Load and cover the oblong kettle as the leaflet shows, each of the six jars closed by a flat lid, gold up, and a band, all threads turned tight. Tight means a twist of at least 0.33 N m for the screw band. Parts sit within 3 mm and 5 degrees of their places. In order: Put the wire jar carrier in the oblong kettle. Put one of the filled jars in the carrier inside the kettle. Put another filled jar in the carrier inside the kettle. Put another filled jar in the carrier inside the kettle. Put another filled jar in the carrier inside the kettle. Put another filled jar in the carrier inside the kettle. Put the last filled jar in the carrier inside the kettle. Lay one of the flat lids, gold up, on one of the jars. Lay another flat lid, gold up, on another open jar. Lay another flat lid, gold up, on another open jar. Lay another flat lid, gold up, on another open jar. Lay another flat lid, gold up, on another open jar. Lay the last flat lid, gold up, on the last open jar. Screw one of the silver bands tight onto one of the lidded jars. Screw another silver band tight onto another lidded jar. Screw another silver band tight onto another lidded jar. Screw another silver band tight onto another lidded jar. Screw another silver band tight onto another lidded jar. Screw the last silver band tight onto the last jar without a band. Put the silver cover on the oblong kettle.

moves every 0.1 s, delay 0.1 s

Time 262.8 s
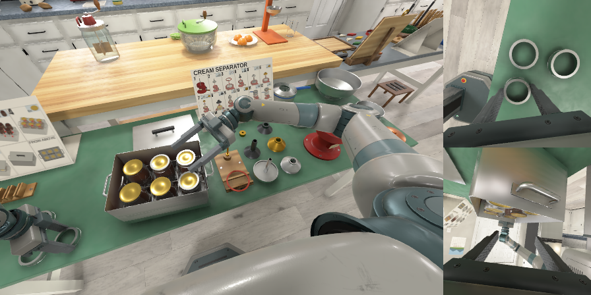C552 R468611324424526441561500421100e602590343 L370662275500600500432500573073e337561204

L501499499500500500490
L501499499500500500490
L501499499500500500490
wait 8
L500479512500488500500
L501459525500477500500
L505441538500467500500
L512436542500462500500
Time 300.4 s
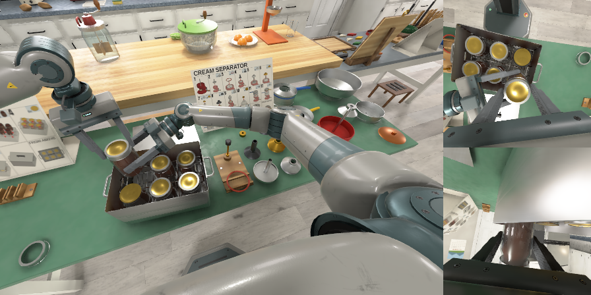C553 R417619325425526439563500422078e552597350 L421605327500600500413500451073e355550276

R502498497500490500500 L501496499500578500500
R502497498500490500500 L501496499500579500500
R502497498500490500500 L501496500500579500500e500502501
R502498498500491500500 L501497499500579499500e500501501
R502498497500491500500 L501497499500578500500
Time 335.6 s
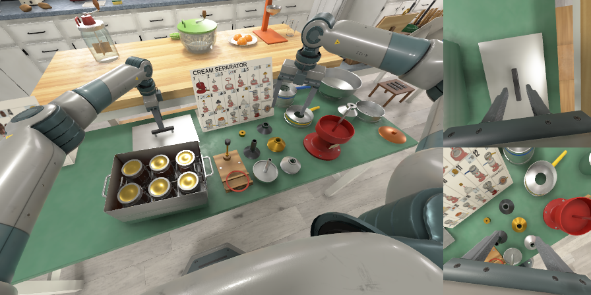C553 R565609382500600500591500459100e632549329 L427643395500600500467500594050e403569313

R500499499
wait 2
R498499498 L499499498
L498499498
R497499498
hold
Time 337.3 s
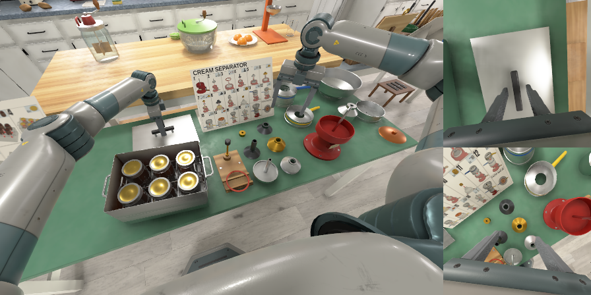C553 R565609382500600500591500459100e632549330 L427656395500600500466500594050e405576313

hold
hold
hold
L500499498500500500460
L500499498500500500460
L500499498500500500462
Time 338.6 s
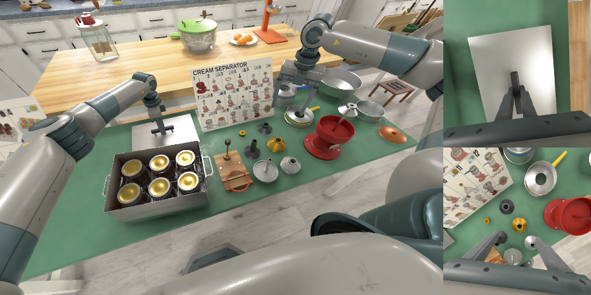C553 R565610382500600500591500459100e632549329 L427654394499600499467500594018e405575312

L504426480
L506429474500502499500
L508434467
L510438461499503500500
L511445453
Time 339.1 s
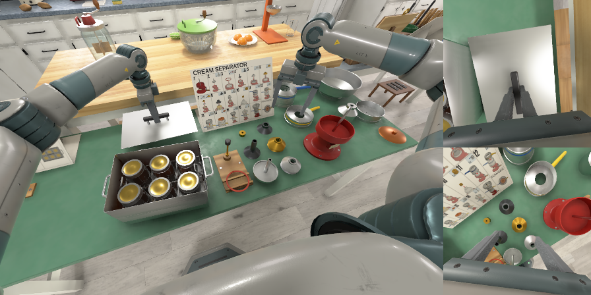C553 R565609382500600500591500459100e632549329 L429628387500600501469499595018e393563309

L513451446499503500500
L514460440
L515468436500502499500
L516476433500503499500e470485479
L517482431e474484481
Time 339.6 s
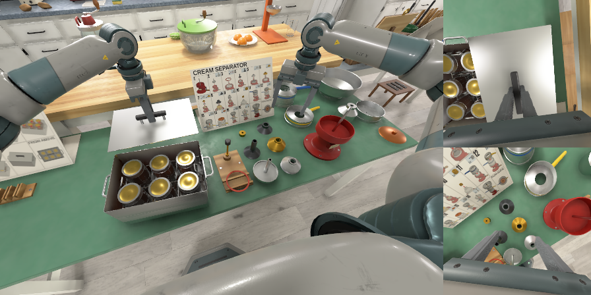C553 R565609382500600500591500459100e632549329 L434611368499600501471499596018e381556302

L517489429499503500500e477488482
L517496428e481496484
L517502428499502500500e483503485
L517507430499502499500e485508486
L517514432499503499500e489512489
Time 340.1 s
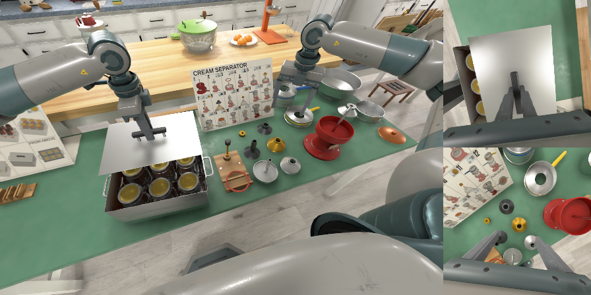C553 R565610382500600500591500459100e632549329 L441609343499600501474499597018e371554295

L515519437e490515490
L511516453e495513494
Le498509497
L503502487
hold
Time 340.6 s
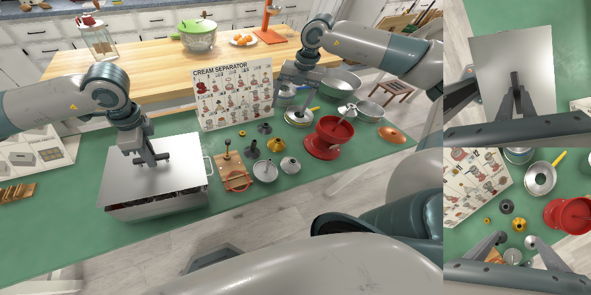C553 R565610382500600500591500459100e632549330 L446614322500600501477499597018e368557291

hold
L500498498
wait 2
L499498499
L499499499
hold
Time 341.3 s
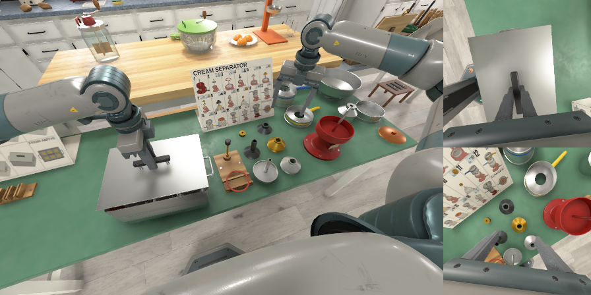C553 R565610382500600500591500459100e632549330 L446615321500600500477500597018e367558291

hold
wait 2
L499503498
L499508498
L499511498
L499511499
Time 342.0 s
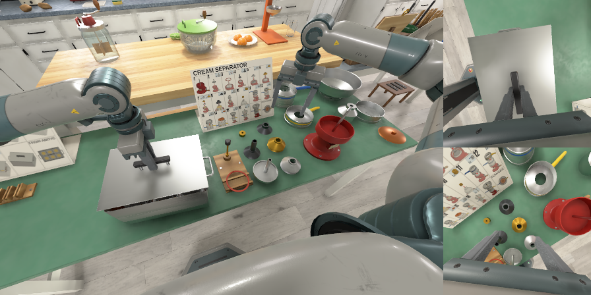C553 R565610382500600500591500459100e632549330 L446616321500600500477500597018e367559291

L499510499
L499509499
L500509499
L500508498
L500505498
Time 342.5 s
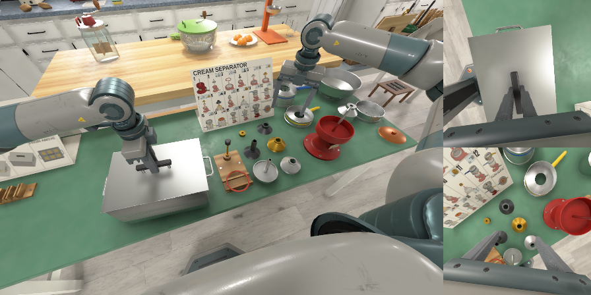C553 R565610382500600500591500459100e632549330 L446621321500600500477500597018e367562290

hold
hold
hold
L500502499500500500527
hold
hold
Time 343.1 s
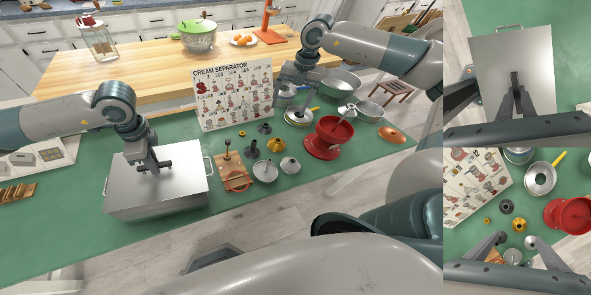C553 R565610382500600500591500459100e632549330 L446622321500600500477500597018e367563291

hold
L499489498
L499470498
L494453495e495468499
L485443488
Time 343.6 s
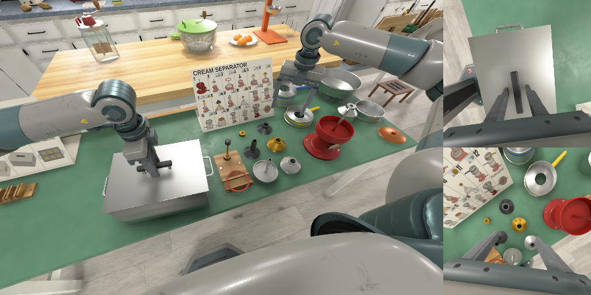C553 R565610382500600500591500459100e632549330 L446621321500600500477500597045e367562291

L475442480
L466445473
L459452468e466470460
L454461465e463465450
L460473469e467472453
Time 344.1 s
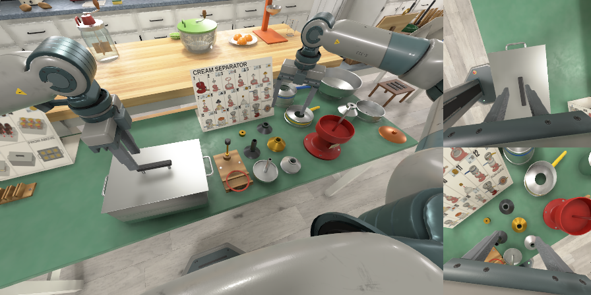C553 R565609382500600500591500459100e632549330 L437599314500600500477500597045e360548283

L473484478e479479467
Le490492484
hold
hold
hold
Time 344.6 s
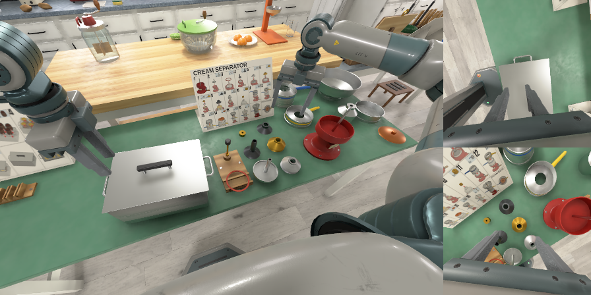C553 R565609382500600500591500459100e632549330 L427593307500600500477500597045e352540271

hold
hold
hold
hold
hold
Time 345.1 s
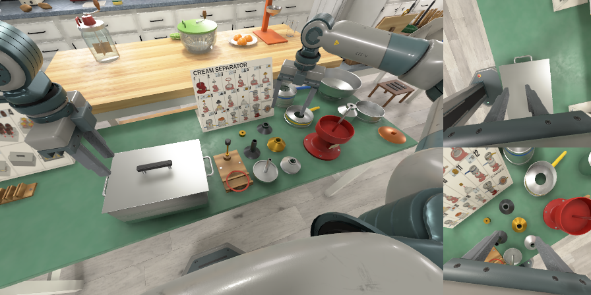C553 R565609382500600500591500459100e632549330 L427593307500600500477500597045e352540271

hold
hold
hold
hold
hold
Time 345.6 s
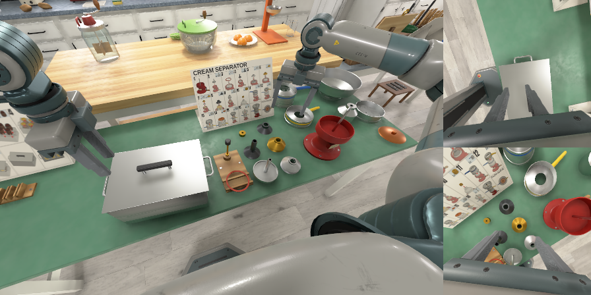C553 R565609382500600500591500459100e632549330 L427593307500600500477500597045e352540271

done
